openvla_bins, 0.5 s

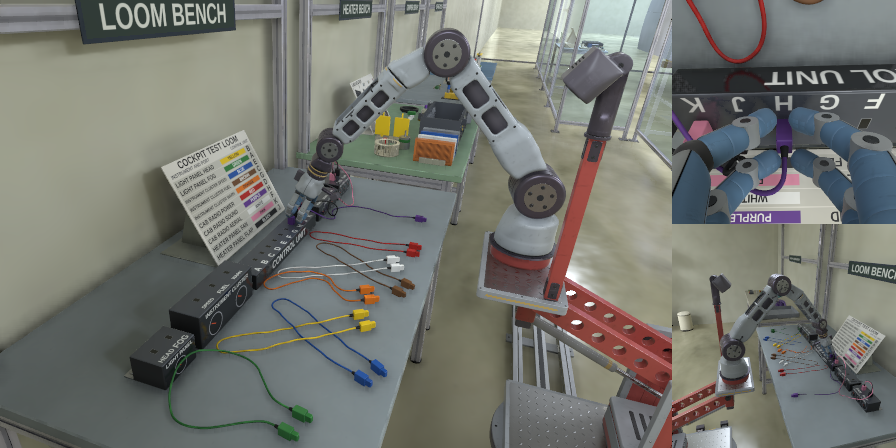R -119 -29 1414, -41 75 51, -33 40 -85, 8, tips 18 -13 147, 18 12 147, -18 13 147, -18 -11 146. Base. Camera 679, 4 -90 -44

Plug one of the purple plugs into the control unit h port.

134 121 123 127 128 127 25 128 128 128 128 128 128 128 128 128 128 125 128 128 128 128
